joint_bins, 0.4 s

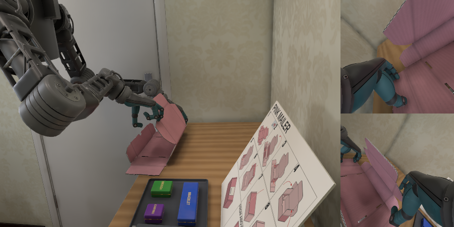R joints 35 40 -83 127 -6 -80 80, 393 -47 965, 17 4 -98, 97 14 18, 34, tips 15 13 110, 15 80 110, 6 44 74, -10 40 66. L joints 2 29 -19 93 24 -50 6, 512 265 835, -2 1 -100, -97 23 2, 52, tips 16 -6 124, 21 -71 123, 4 -77 123, -12 -82 122. Torso joints 658. Base. Camera 397 -1002 1283, 7 96 -28, 99 -10 -7

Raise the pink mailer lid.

154 136 138 116 214 156 83 88 128 128 128 128 128 128 128 128 128 128 128 128 128 128 128 127 128 129 128 142 128 128 128 128 128 128 128 128 128 128 128 128 128 128 128 128
